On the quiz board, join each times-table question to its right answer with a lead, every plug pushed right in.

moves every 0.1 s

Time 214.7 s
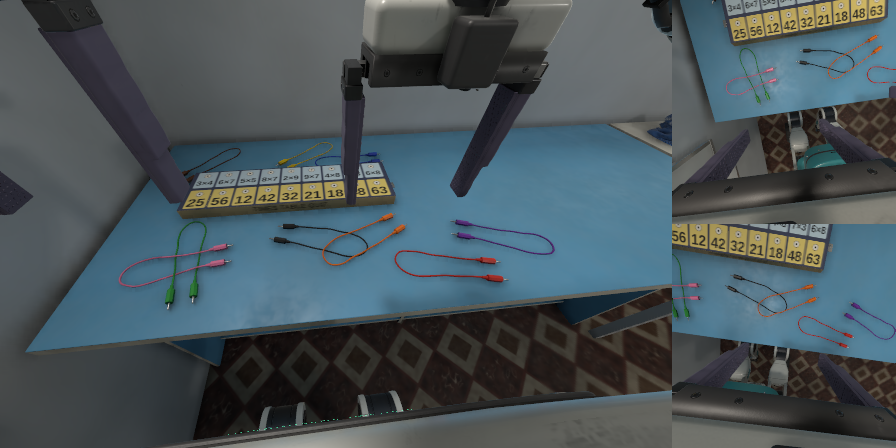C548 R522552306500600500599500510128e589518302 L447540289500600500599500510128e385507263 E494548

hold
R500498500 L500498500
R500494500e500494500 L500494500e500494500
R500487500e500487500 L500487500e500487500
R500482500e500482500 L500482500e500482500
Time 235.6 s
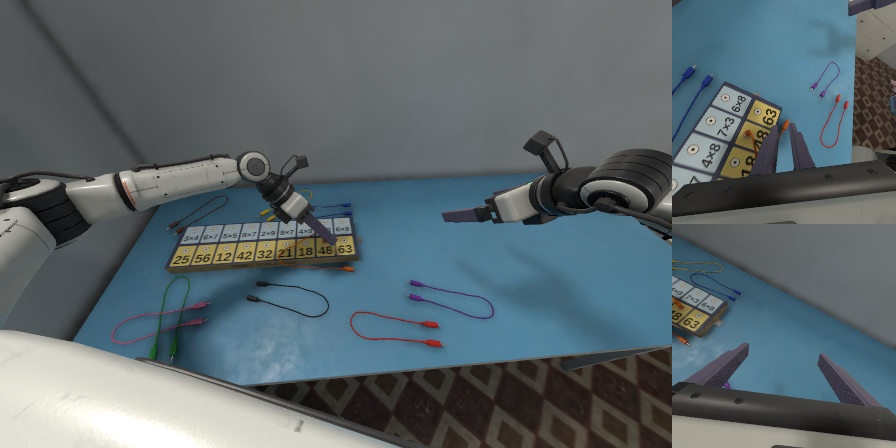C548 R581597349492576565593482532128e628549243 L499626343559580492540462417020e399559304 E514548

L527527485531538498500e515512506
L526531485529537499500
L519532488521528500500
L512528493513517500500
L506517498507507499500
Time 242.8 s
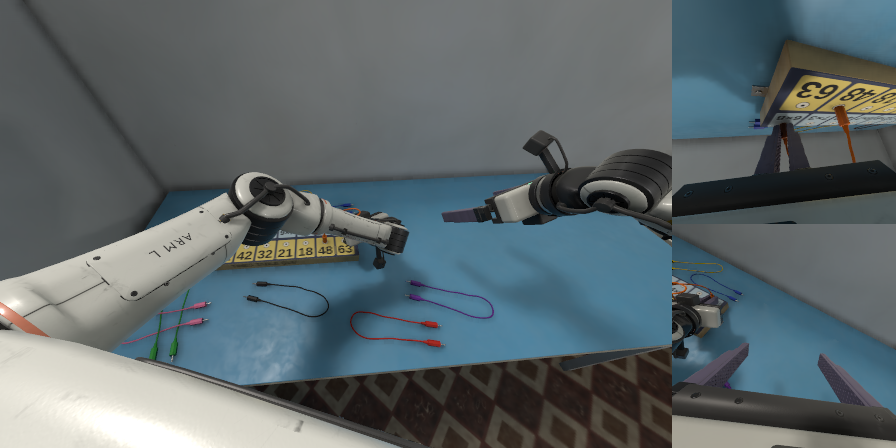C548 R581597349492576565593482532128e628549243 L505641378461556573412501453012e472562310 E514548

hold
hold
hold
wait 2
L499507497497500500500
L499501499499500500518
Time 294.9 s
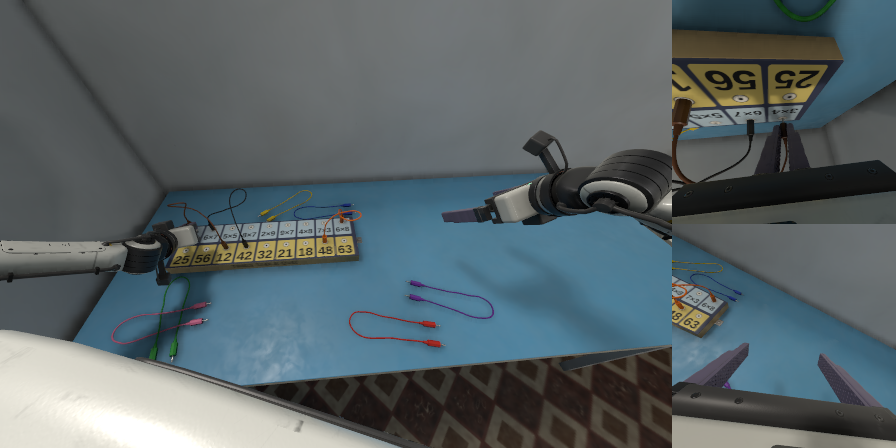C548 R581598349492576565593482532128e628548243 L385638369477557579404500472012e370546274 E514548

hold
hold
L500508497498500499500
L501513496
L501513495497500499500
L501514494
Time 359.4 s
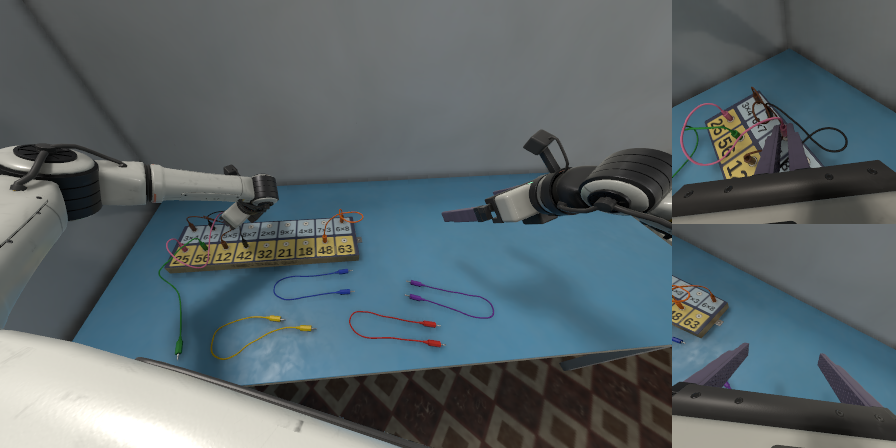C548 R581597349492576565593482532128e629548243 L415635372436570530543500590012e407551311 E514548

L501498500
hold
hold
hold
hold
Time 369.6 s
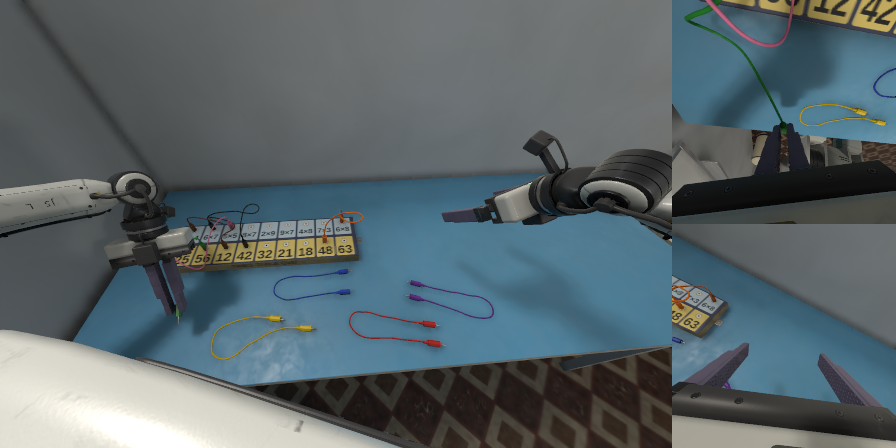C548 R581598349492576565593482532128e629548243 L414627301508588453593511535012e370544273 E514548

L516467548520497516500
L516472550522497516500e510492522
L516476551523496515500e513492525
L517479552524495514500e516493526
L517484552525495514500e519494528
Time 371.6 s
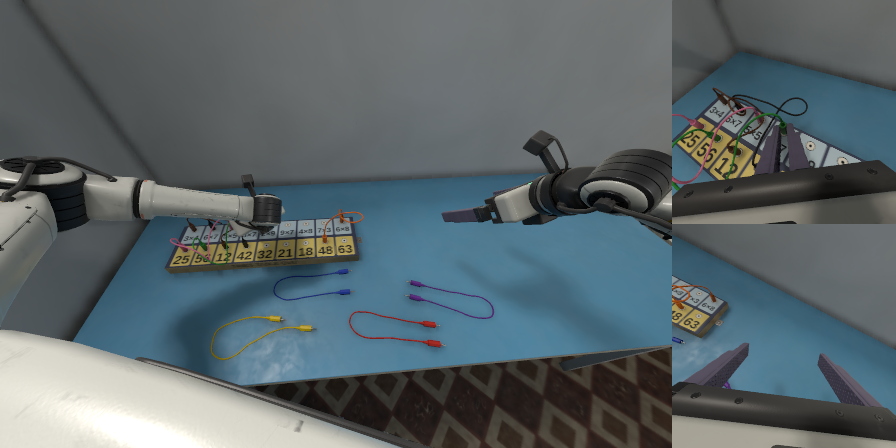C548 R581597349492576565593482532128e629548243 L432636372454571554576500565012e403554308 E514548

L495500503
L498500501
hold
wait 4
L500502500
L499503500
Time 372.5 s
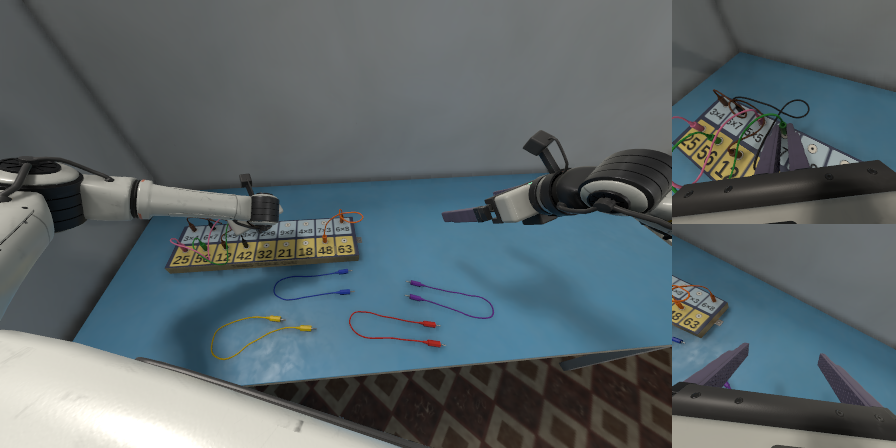C548 R581598349492576565593482532128e629548243 L431636372454571554576500565012e402554308 E514548

L499504500501500500500
L500504499
L501506499
L500507499499500500500
hold
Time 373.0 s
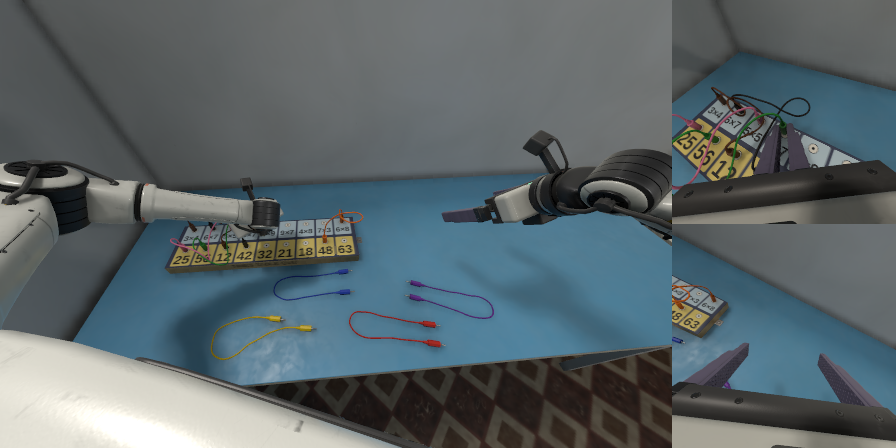C548 R581597349492576565593482532128e628548243 L431638373453570555576500565012e402555308 E514548

hold
L501504498
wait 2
L500508497
L500512497497501499500
L500512495
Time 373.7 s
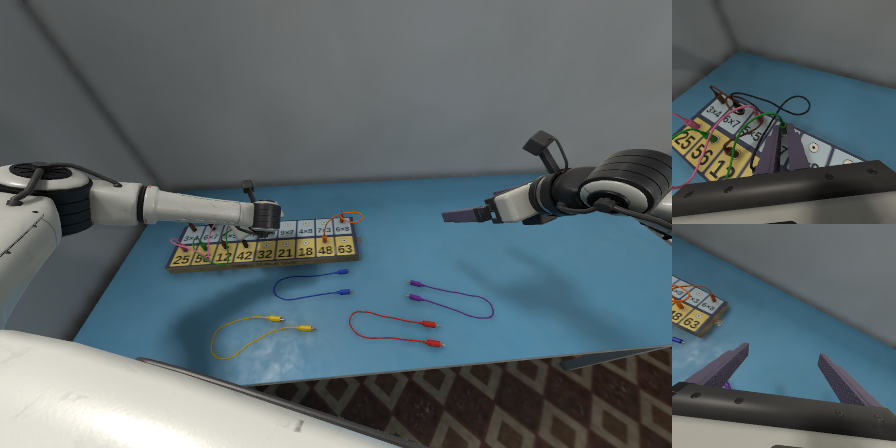C548 R581597349492576565593482532128e628548243 L431640373453569555576500565012e403556308 E514548

L500513494
L500514494496500498500
L500513494
L499511494
hold
hold
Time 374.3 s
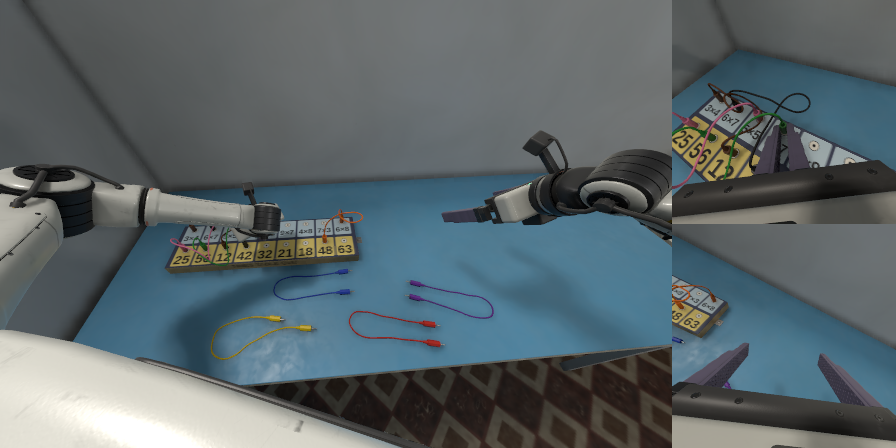C548 R581598349492576565593482532128e628548243 L431641372454569555576500565012e403557308 E514548

L500506497498500499500
L500501499500500500518e500496501
L500500500
L500499500
hold
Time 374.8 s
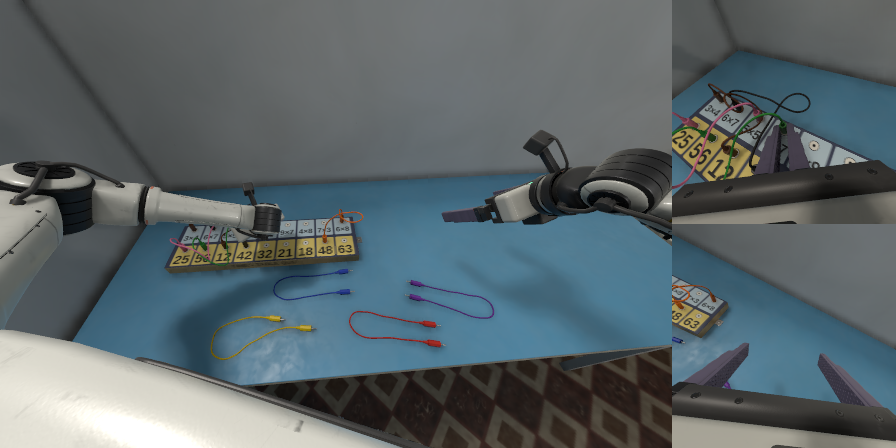C548 R581597349492576565593482532128e629548243 L431641372454569556576500564012e403556308 E514548

hold
hold
hold
hold
L501499499
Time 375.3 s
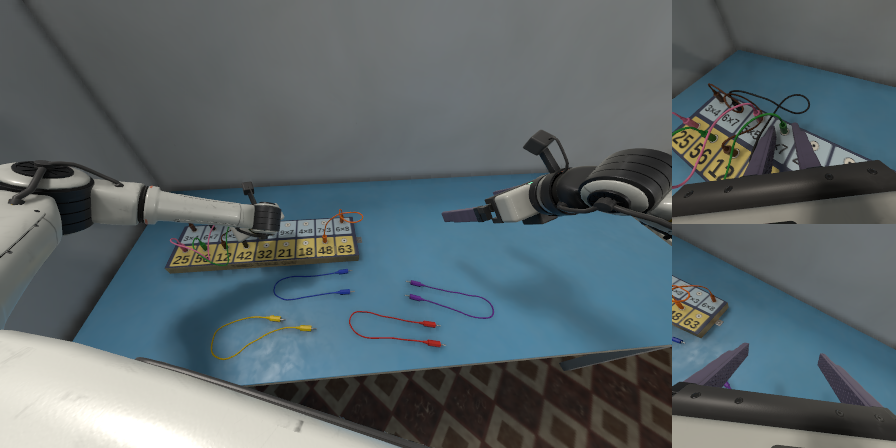C548 R581597349492576565593482532128e629548243 L431640372454569555576499565030e403556308 E514548

L505489495500500499500
L512478490501499496500
L524470483502498488500
L535467477502497480500
L542472474502495473500
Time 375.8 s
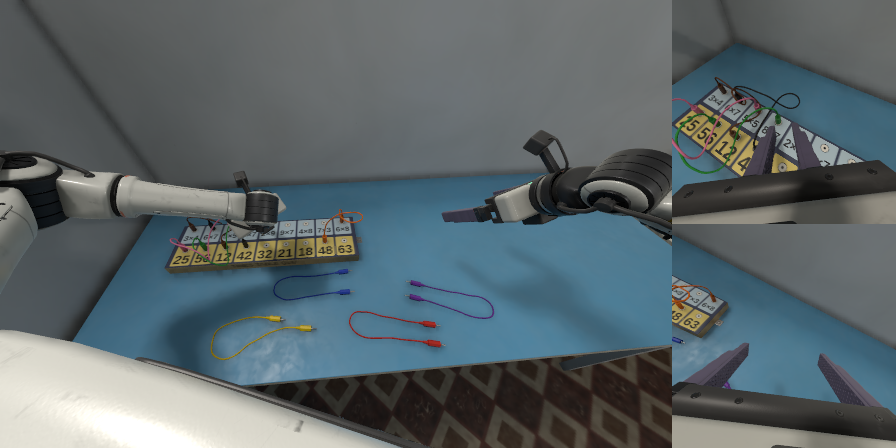C548 R581597349492576565593482532128e629548243 L441628365465575556573485566030e398551306 E514548

L545481475501493468500
L546490477499492465500
L547495479496491464497
L546499479493491465500
L545502480492491465500e485504486
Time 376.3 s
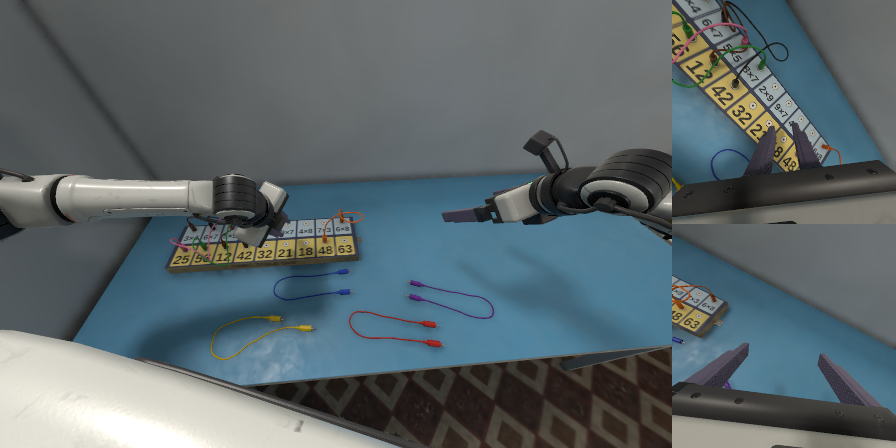C548 R581597349492576565593482532128e629548243 L466622352509586551540450577030e389551299 E514548

L544506481489491465497
L544509481486492466500
L543511482484492467500
L542514483482492468500
L542518483480494469500
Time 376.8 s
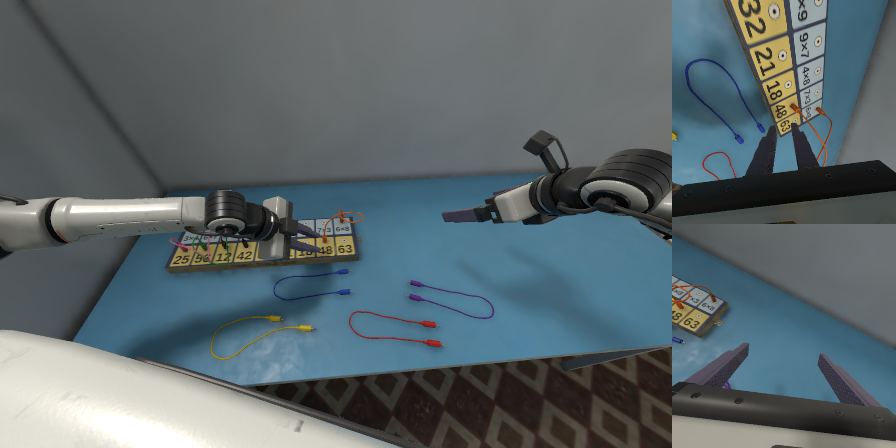C548 R581597349492576565593482532128e629548243 L490627342554577533496463593027e385557293 E514548

L540521484479495471500e509517503
L533523487482496477500
L525523491486497483500
L515522494490498489500e510524498
L508519498494499493500
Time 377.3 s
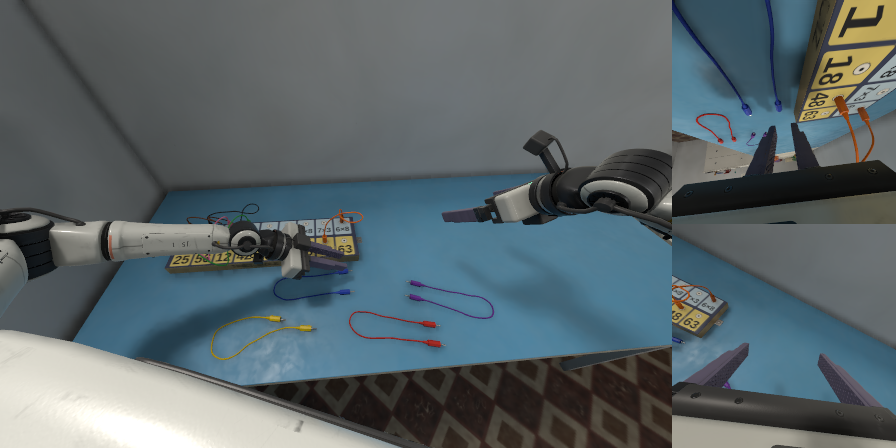C548 R581598349492576565593482532128e628548243 L506638336579559517481497598027e391568295 E514548

L504513498
hold
L500501500
hold
hold
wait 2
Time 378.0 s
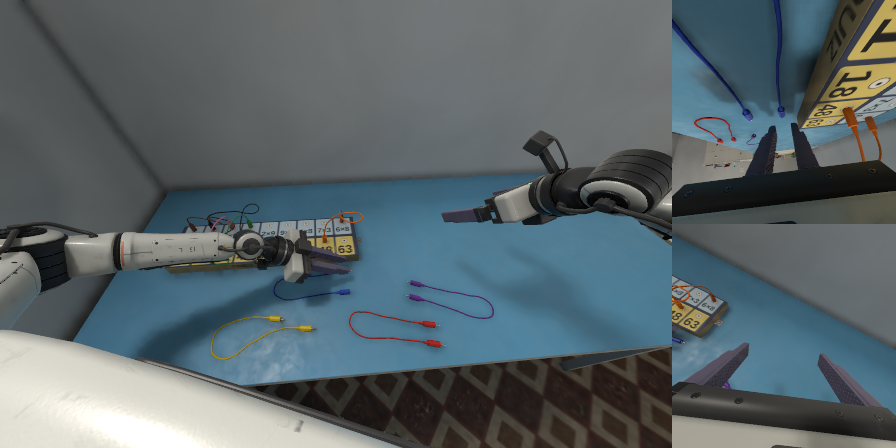C548 R581598349492576565593482532128e629548243 L507642335580557516481500598027e392572294 E514548

L499510500499501500500
L499519500499502500500
L500519499
L500513500
hold
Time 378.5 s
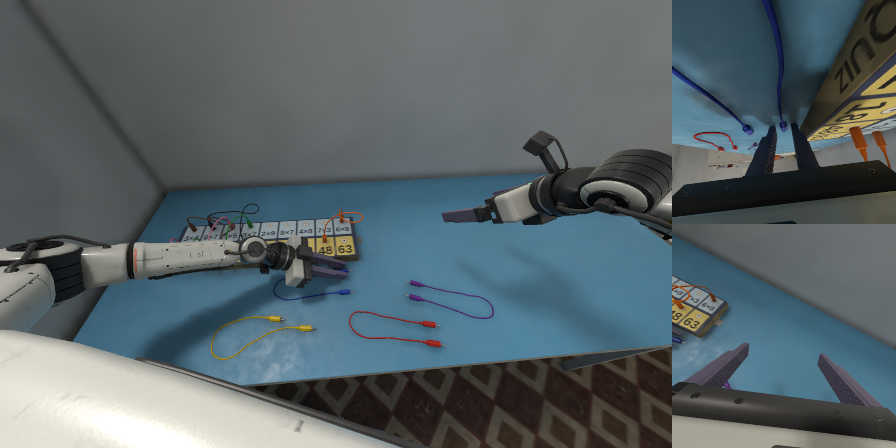C548 R581598349492576565593482532128e629548243 L507649335581558514483501599027e394577292 E514548

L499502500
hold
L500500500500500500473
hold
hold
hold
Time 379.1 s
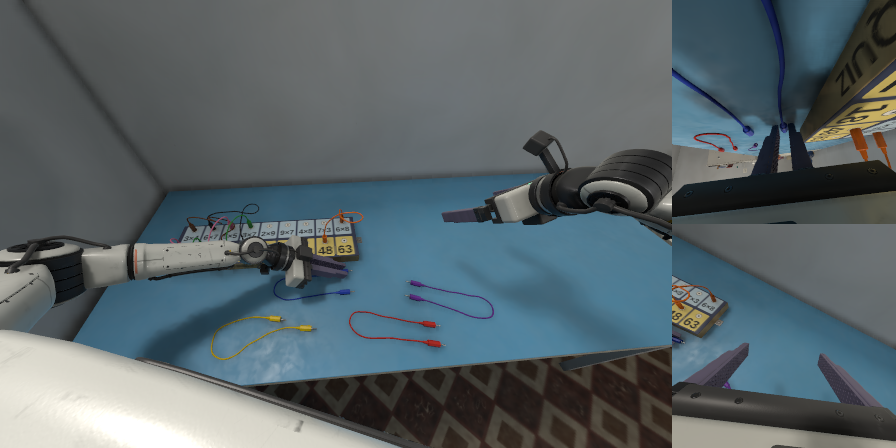C548 R581598349492576565593482532128e629548243 L506649335581558514483501599012e394577292 E514548

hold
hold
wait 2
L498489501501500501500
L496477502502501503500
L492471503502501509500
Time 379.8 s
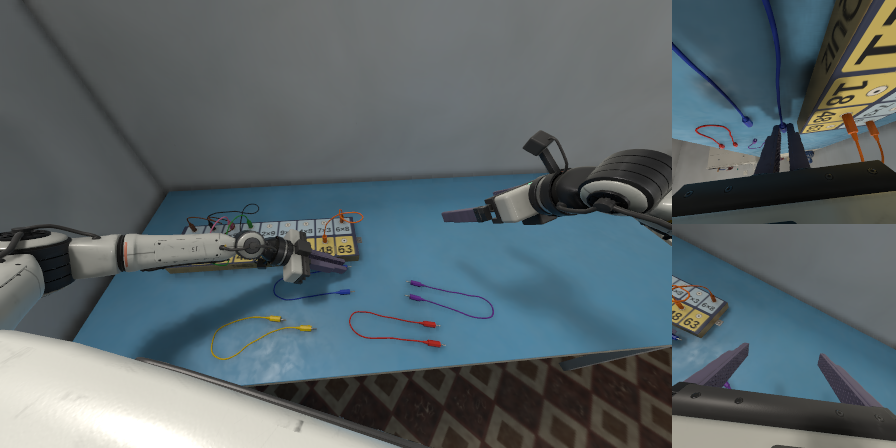C548 R581598349492576565593482532128e629548243 L505643336578560514484498599013e392573293 E514548

L488470505504501514500
L481470509506502521500
L476473511507503526500
L472478514507504529500
L472484513506504531500
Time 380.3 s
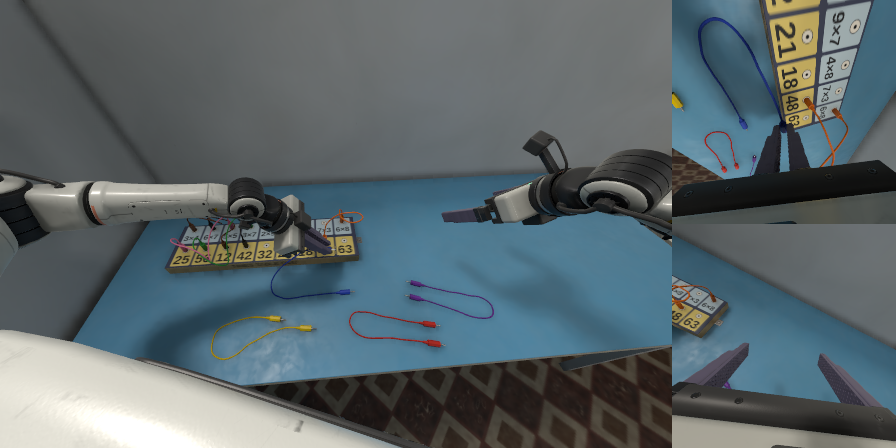C548 R581598349492576565593482532128e629548243 L493628342546586521494480598012e392555301 E514548

L472488513504505531500e526478523
L472491513503506532500e531478524
L471494512502506532500e536482523
L471497512501506532500e539484521
L472501512499507532500
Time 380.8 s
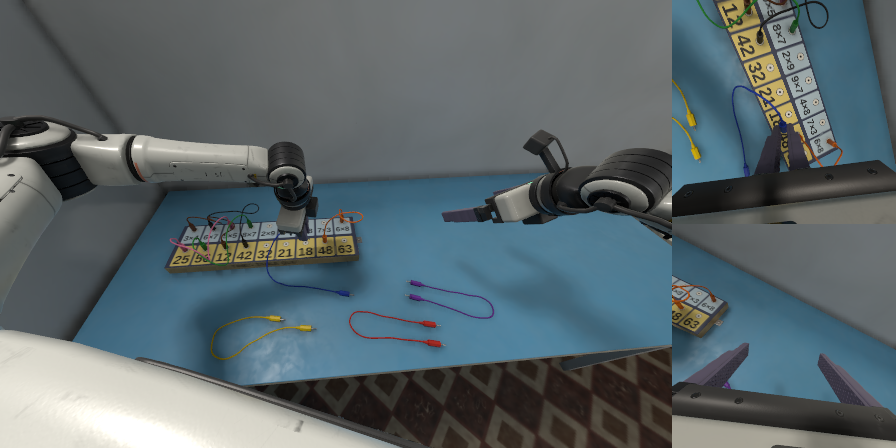C548 R581597349492576565593482532128e629548243 L477624349493597523518478596012e409544312 E514548

L472505512497507532500
L472511512496506532500
L474516511495505530500
L480522508496504522500
L488525504497503514500
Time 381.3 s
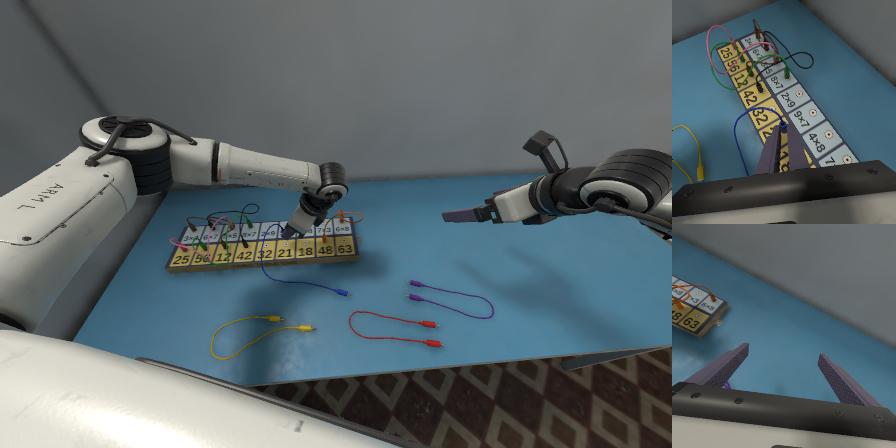C548 R581598349492576565593482532128e628548243 L464633355448583519533498595012e432546319 E514548

L494518501
L499508500
L501502500500500500500
hold
hold
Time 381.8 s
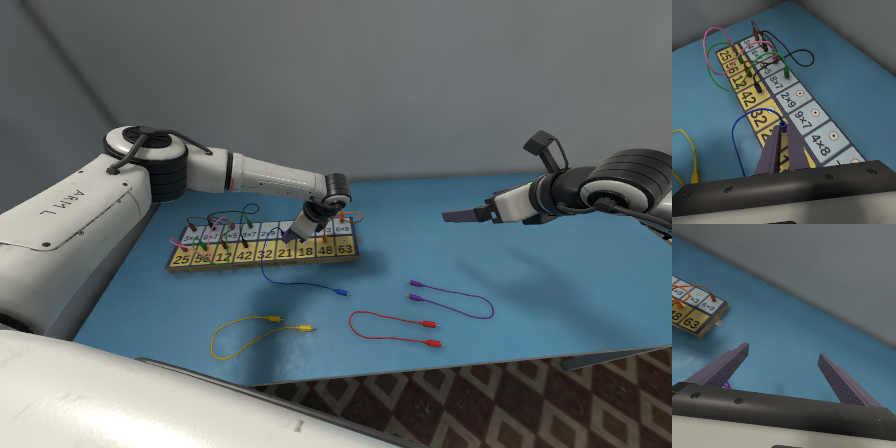C548 R581597349492576565593482532128e628548243 L463636355445582519533500594012e436549319 E514548

hold
L499503499
L499505499
L500506499
L501505500
L500505500
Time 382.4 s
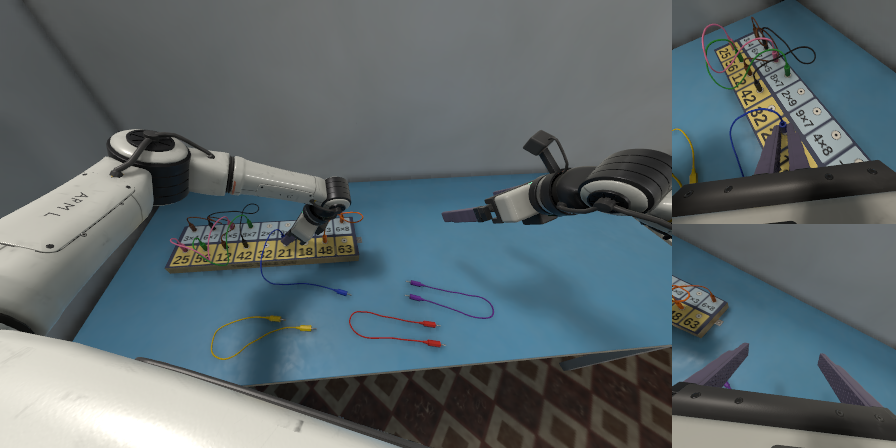C548 R581597349492576565593482532128e629548243 L463638355445581519533500594012e436550319 E514548

L500507500
L500508500
hold
hold
L499503500502501505500
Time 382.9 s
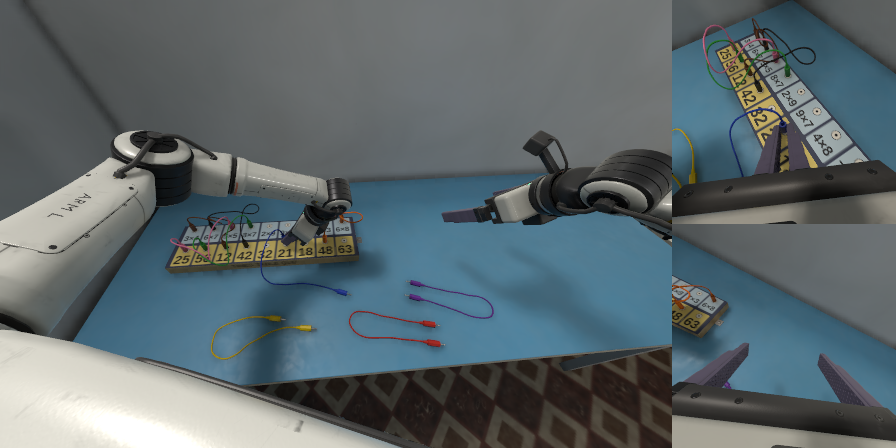C548 R581597349492576565593482532128e628548243 L463638355444581519533500594012e437551319 E514548

L499499501504501511500
L499498501503500509500
hold
L500501500501500501500
L500503500
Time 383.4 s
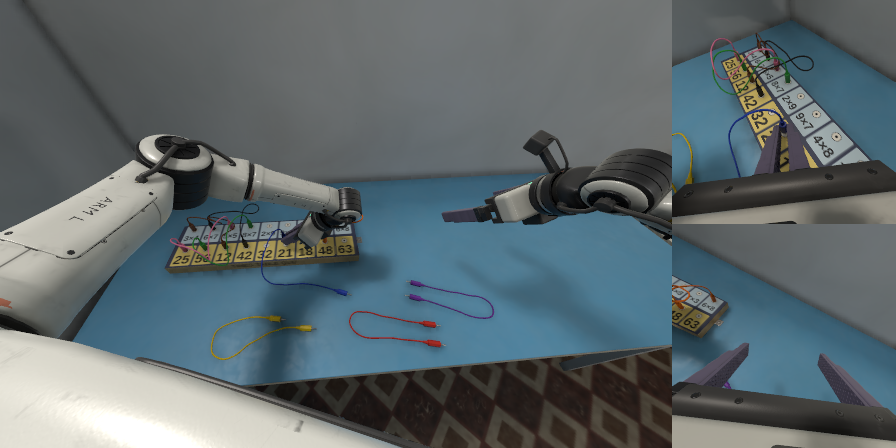C548 R581597349492576565593482532128e629548243 L463638355436573523534500594012e444552318 E514548

L501505500
L501505500
hold
hold
hold
L500507498499500498500
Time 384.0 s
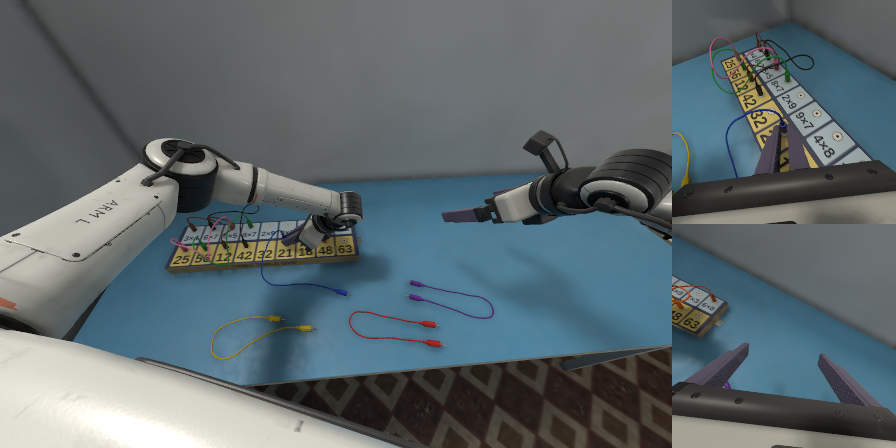C548 R581597349492576565593482532128e629548243 L463639355435572523533500594012e445554318 E514548

L500511497
L500512496498500499500
L500512496
L500512495
L500510495497500498500
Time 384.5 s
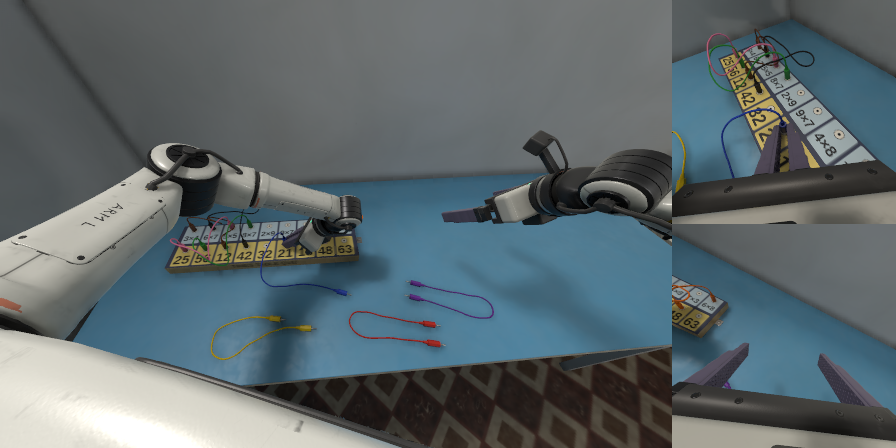C548 R581598349492576565593482532128e628548243 L463641355435572524534499594012e445555318 E514548

L500509495
hold
hold
L500504497498500498500
L500501499500500499518
L499500499500500500500
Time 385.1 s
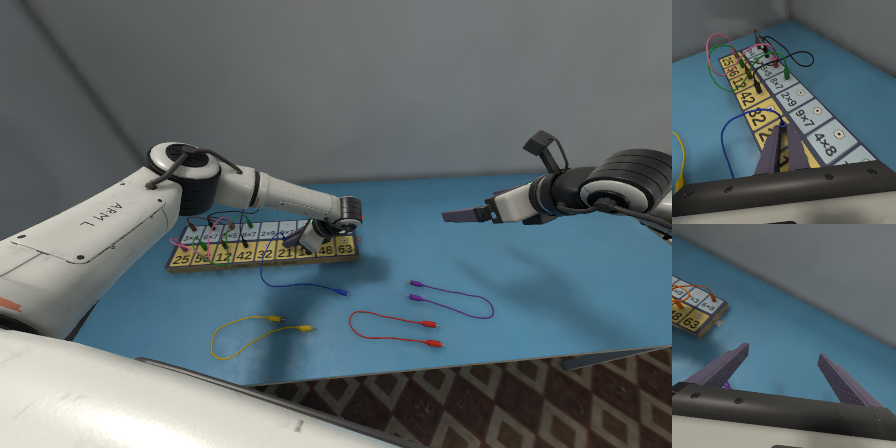C548 R581597349492576565593482532128e629548243 L463641355435572525534499594012e445555318 E514548

hold
hold
L501497500
L507487498499500498500
L513477494499500496500
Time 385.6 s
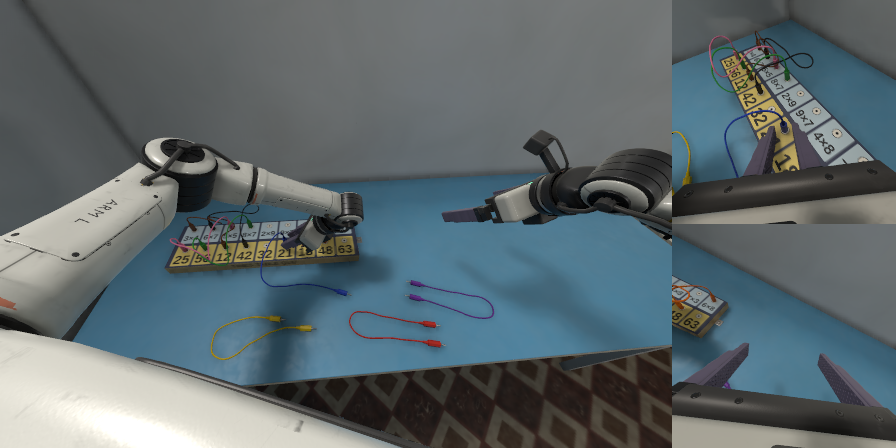C548 R581597349492576565593482532128e629548243 L465638354436573524534499594030e445553318 E514548

L523468486497500490500
L531464480494500483500
L532471478492499478500
L530481476491499475500
L528490476490500473500
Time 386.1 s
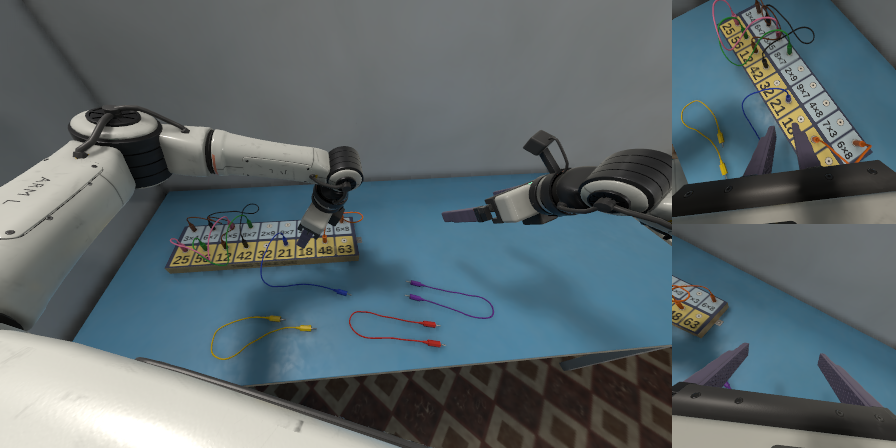C548 R581597349492576565593482532128e628548243 L480623343468594514534498594030e432543319 E514548

L526496477490500473497
L524501478490499473500
L524505479490499473500
L523508479490500472500
L522510479490500472500
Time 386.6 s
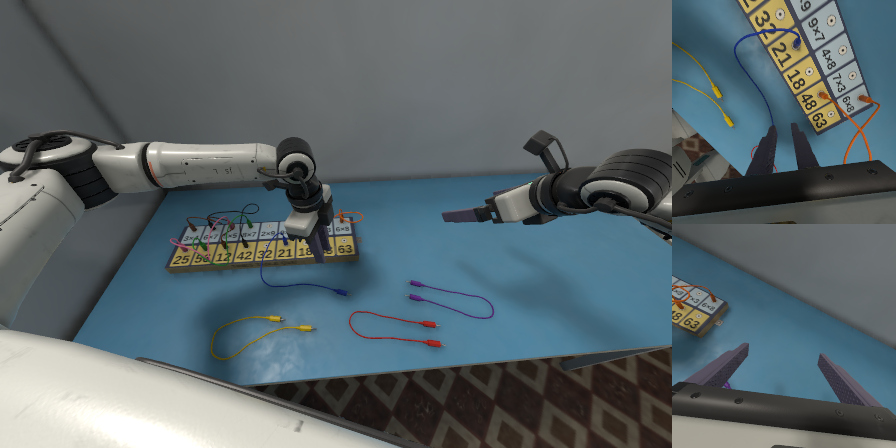C548 R581597349492576565593482532128e629548243 L494624331519598495532498595027e411549313 E514548

L521514479490500473500
L520517479490500473500
L520522480490499473500
L518527482491499474500
L512529487494499481500
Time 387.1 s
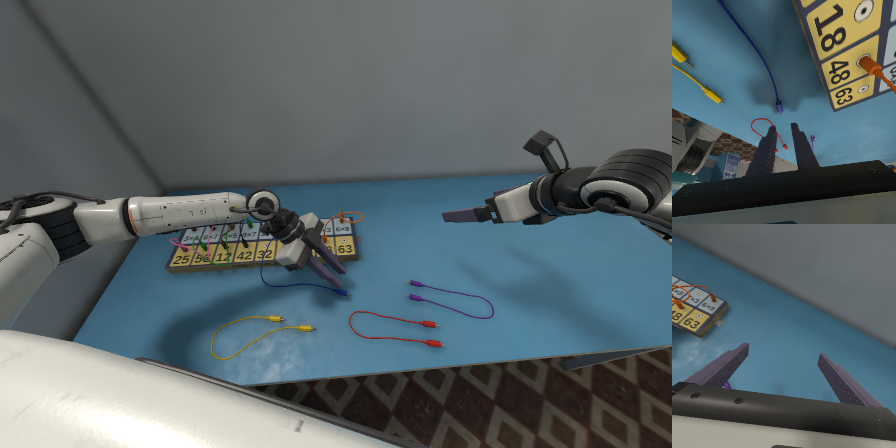C548 R581597349492576565593482532128e629548243 L504636320562576480531500595027e398565302 E514548

L507527492496500488500
L504517496498500494500
L501508499
hold
hold
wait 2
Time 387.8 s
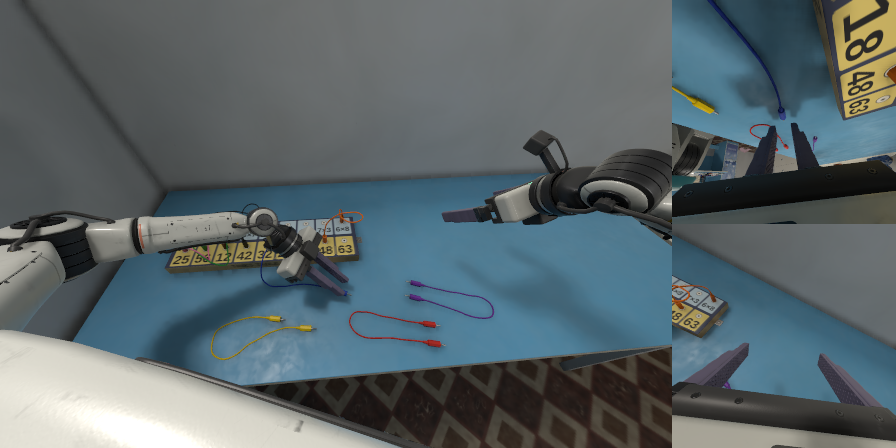C548 R581597349492576565593482532128e629548243 L505642319567571478531500595027e397571298 E514548

hold
L499510500
L498519500499499500500e503505500
L499518500
L500511501
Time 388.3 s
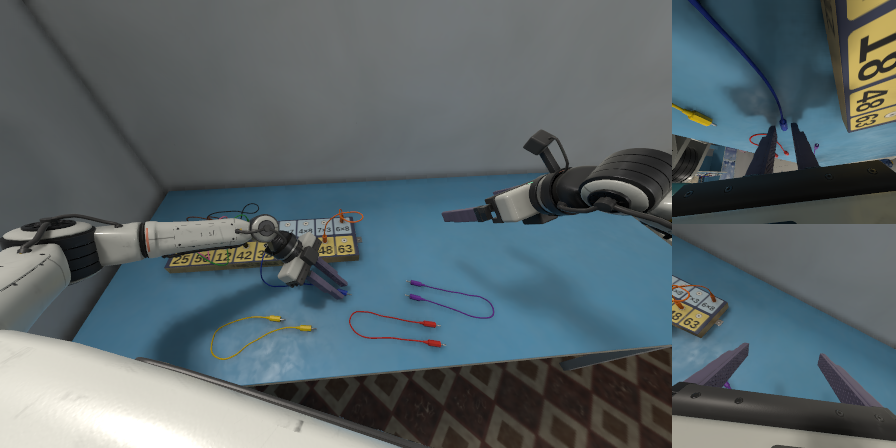C548 R581597349492576565593482532128e629548243 L505648319568570478530501595027e399573298 E514548

L500506500
hold
hold
L500500500500500500473
hold
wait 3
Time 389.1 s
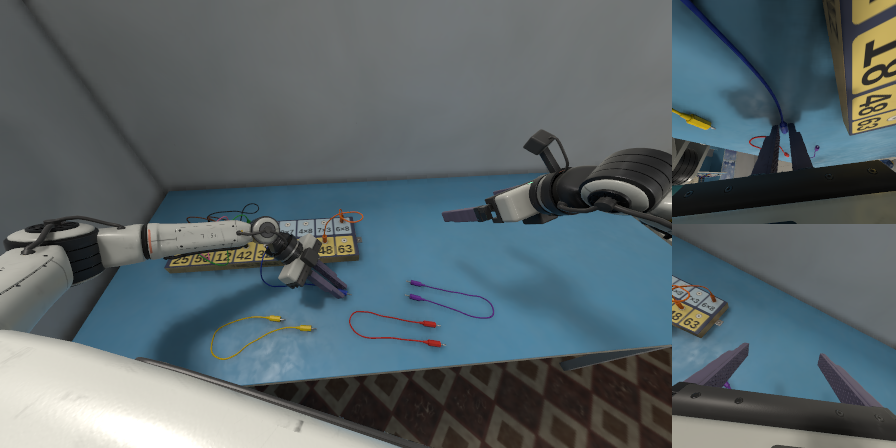C548 R581597349492576565593482532128e629548243 L505649319568570478530500595012e399574298 E514548

hold
hold
hold
L499487502502500500500
L498471505505502501500
L497457513513505501500
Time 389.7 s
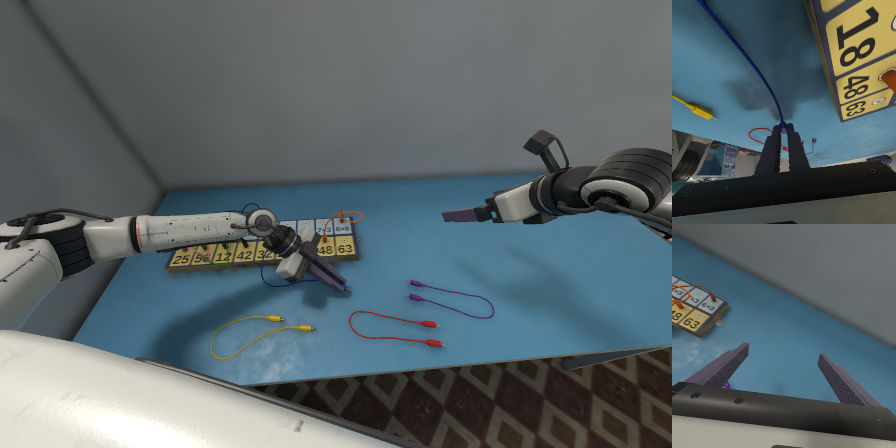C548 R581597349492576565593482532128e629548243 L504641321567572482532494595012e397570299 E514548

L495448521521508502500
L493446527526511504500
L493449532530513505500
L492454535533515508500
L491459537534516511500
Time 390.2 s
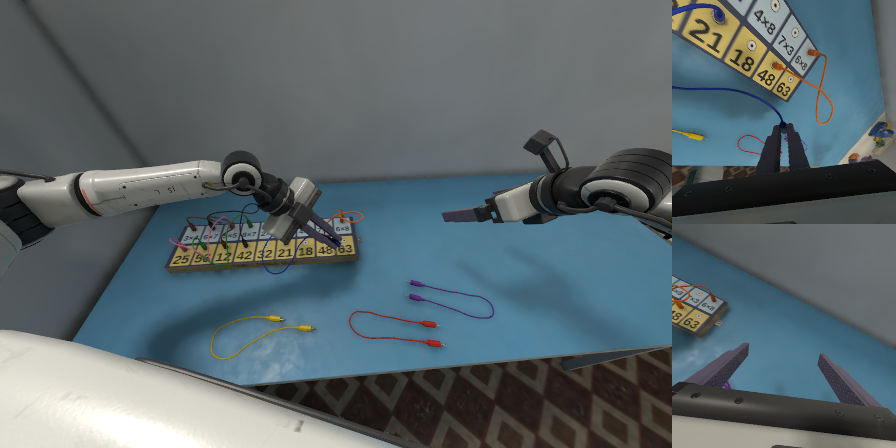C548 R581597349492576565593482532128e629548243 L500613337557581510556452568012e392556301 E514548

L490464539534517514500
L490469541534518517500e509479510
L490477541533519520500
L490485541533519523500
L489498542531518526500
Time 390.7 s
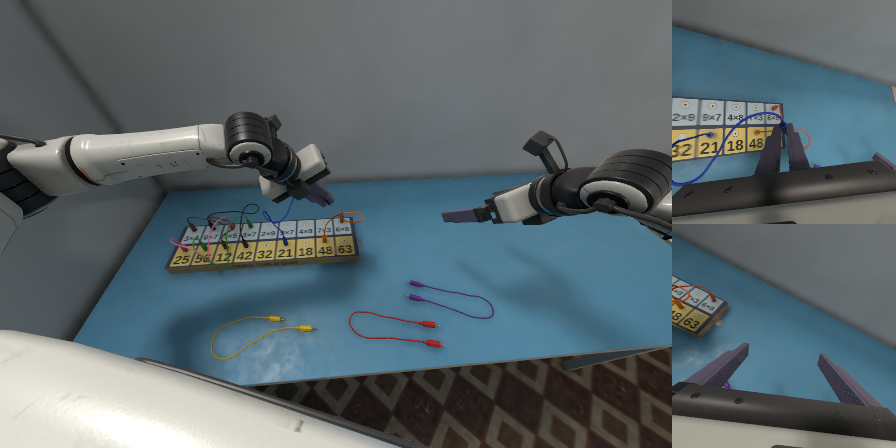C548 R581598349492576565593482532128e629548243 L495601360537581546589455508012e397546306 E514548

L490511541528517527500
L491530536524514526500
L492546529519511522500
L495557520513508516500
L497560511507505510500
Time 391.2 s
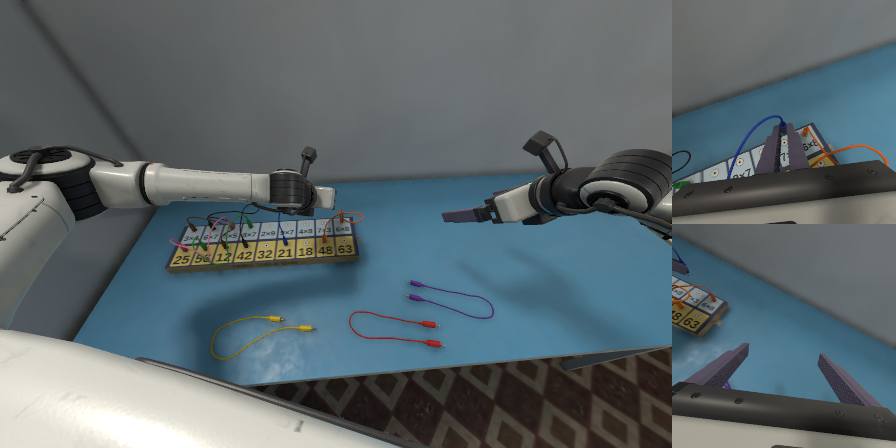C548 R581598349492576565593482532128e629548243 L491622376518571568597497478012e408553311 E514548

L498551504503502505500e514521502
L499538500
L500523499
L500510499
L499503499500500500500
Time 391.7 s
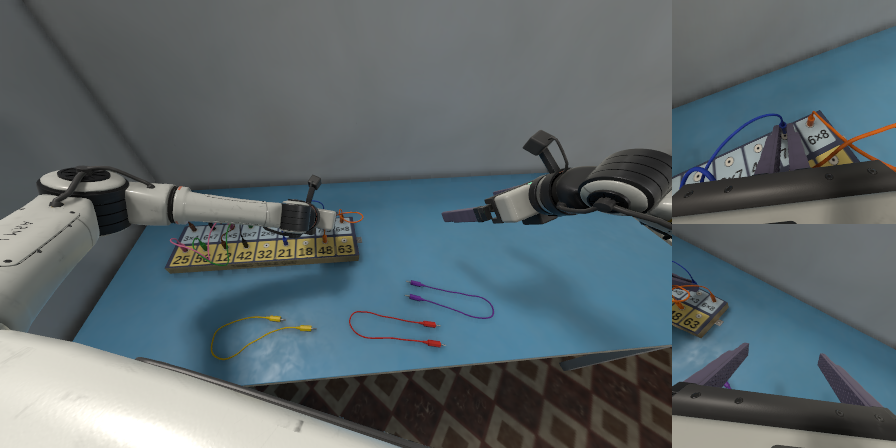C548 R581597349492576565593482532128e629548243 L490635377517571569597500477012e412560311 E514548

hold
hold
hold
hold
L499503500
L499505500499500500500
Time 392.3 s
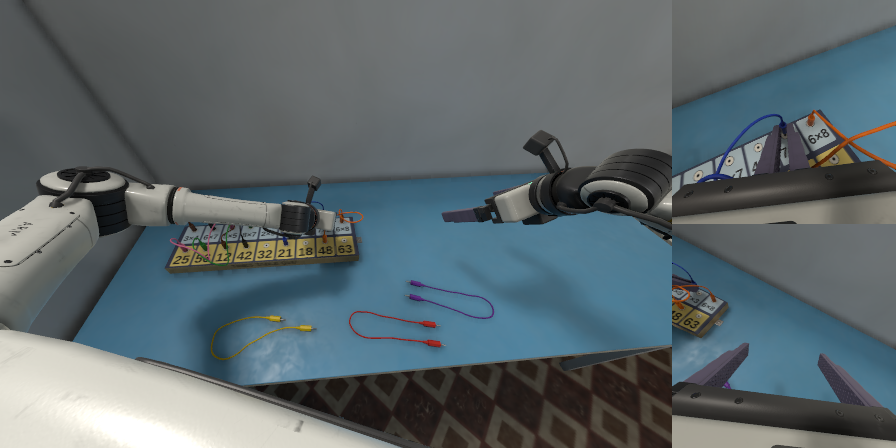C548 R581597349492576565593482532128e629548243 L490636377517571569597500477012e412560311 E514548

L499505499
L500505499
L500506499
L500507499
L499507499
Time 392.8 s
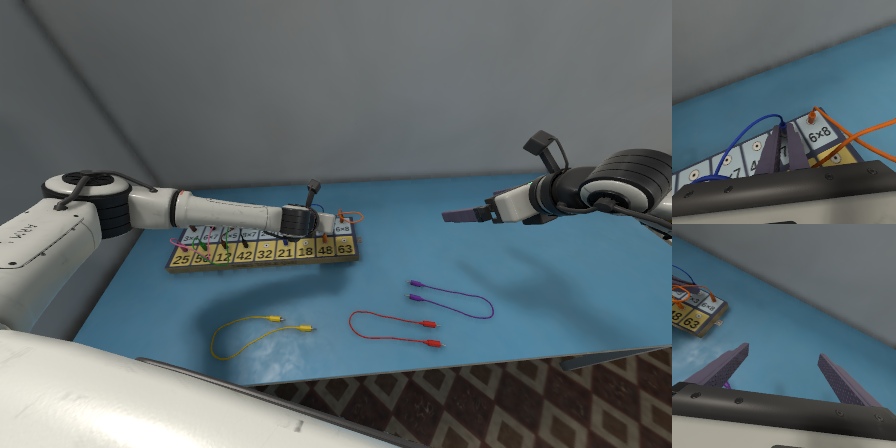C548 R581597349492576565593482532128e628548243 L490639377517571569597500477012e412562311 E514548

hold
hold
L498509498498499501500
L498513497497499501500
L497514495
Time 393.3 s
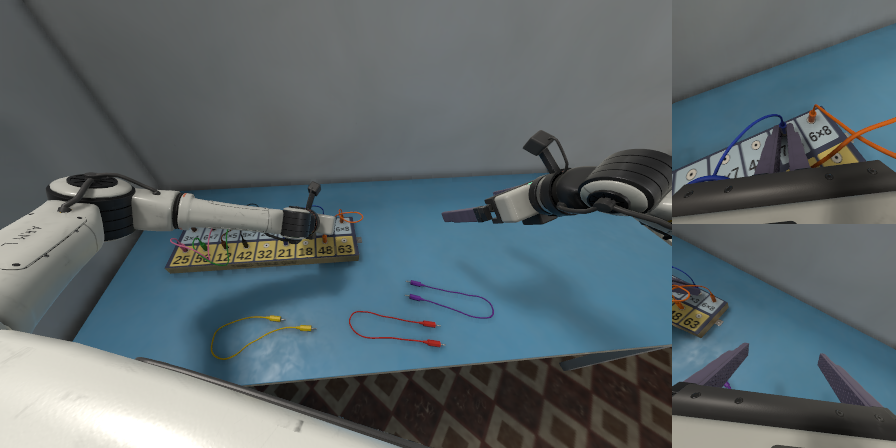C548 R581597349492576565593482532128e628548243 L490640377516571569597500477012e413562311 E514548

L497515494497500501500
L496516493496500502500
L496516493495500502500
L496514493
hold
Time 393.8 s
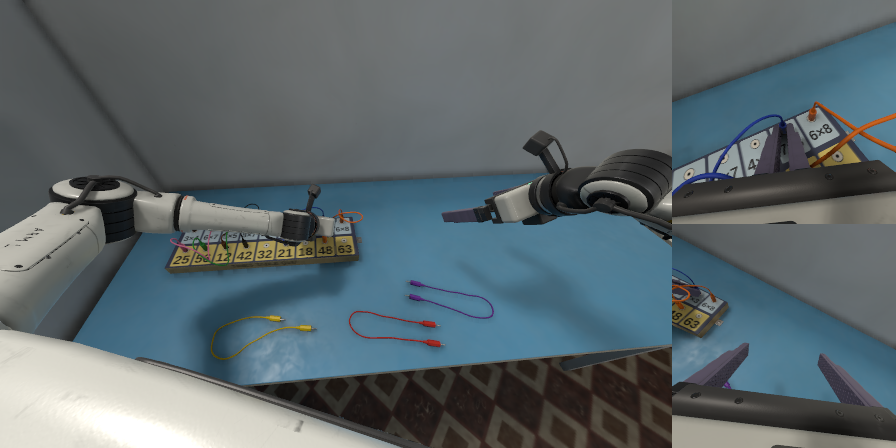C548 R581597349492576565593482532128e628548243 L490641377517570569597500477012e413563311 E514548

hold
L498507496497500501500
L499501499499500500518
L500500500
hold
hold
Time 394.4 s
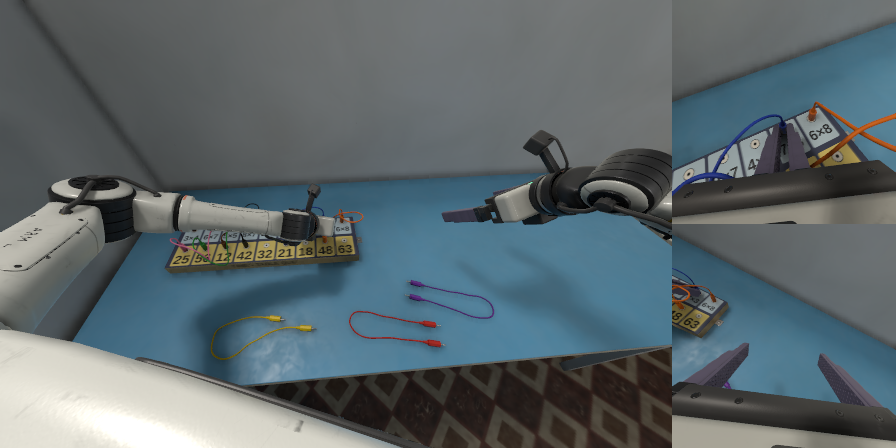C548 R581597349492576565593482532128e629548243 L490641377517570569597499477020e413563311 E514548

L500499500500500500500
hold
L500498499
L498489493499499499500
L496478485498498497500
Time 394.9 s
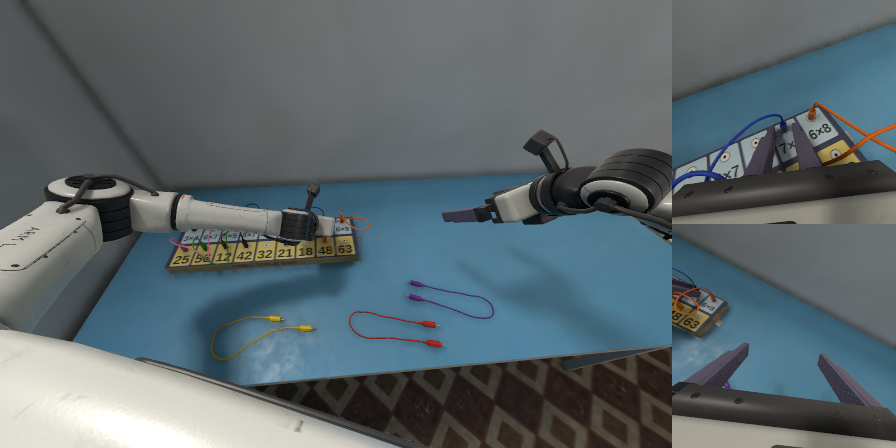C548 R581597349492576565593482532128e628548243 L490639375517571569597499477030e411562310 E514548

L491469472494495490500
L487466460489491482500
L483472453483487476500
L482480450479485472500
L482489450475483472500
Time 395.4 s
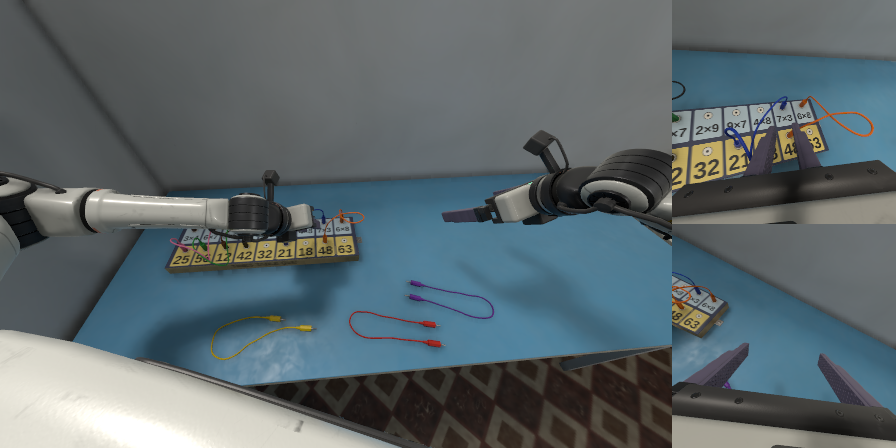C548 R581597349492576565593482532128e629548243 L482624354532577555592462501030e390555298 E514548

L483495450472481473500
L483500452470480474500
L483505453469481476500
L483508455468481479500
L484510457467481482500
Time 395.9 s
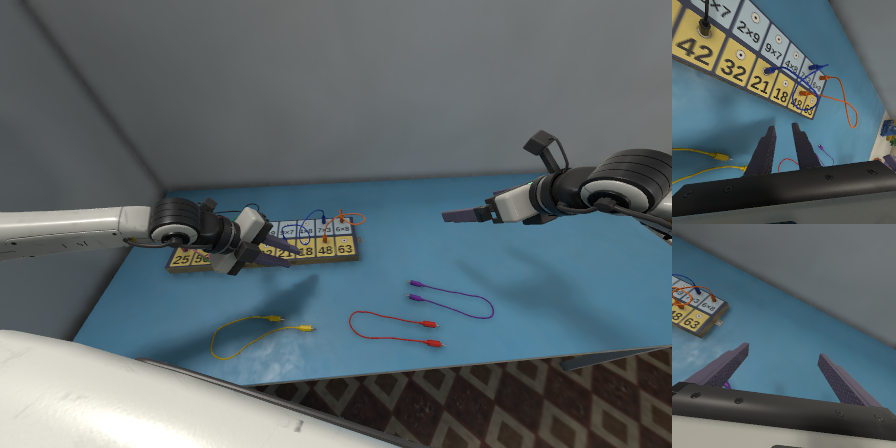C548 R581597349492576565593482532128e629548243 L472624327553580526557443558030e372549277 E514548

L485514459466482485500
L484518461465483487500
L485523462465483489500
L486527463466484492500
L489528472474489495500
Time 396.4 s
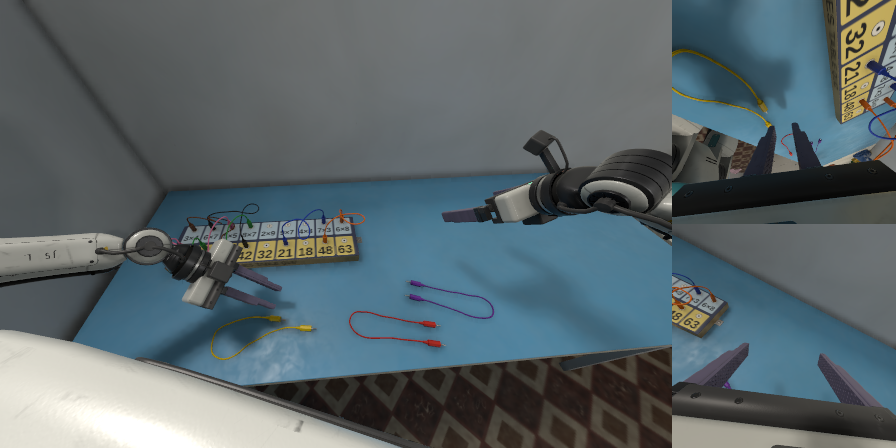C548 R581597349492576565593482532128e629548243 L464635306568574496521486597030e368547268 E514548

L494525484484494497500
L498516492492497499500
L500507497
hold
hold
